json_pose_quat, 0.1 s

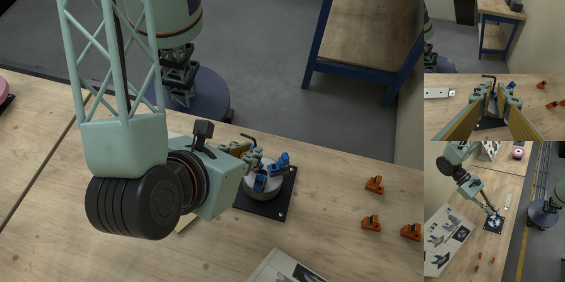R 509 -655 178, 24 68 -69, 97 -23 10, 15. Camera 582 -992 778, -22 48 -85, 95 32 -6
{"arm": {"position": [0.509, -0.655, 0.178], "rotation": [0.203, -0.710, -0.584, -0.336], "gripper": 0.015}}

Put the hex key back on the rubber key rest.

{"arm": {"position": [0.512, -0.649, 0.171], "rotation": [0.203, -0.711, -0.585, -0.334]}}
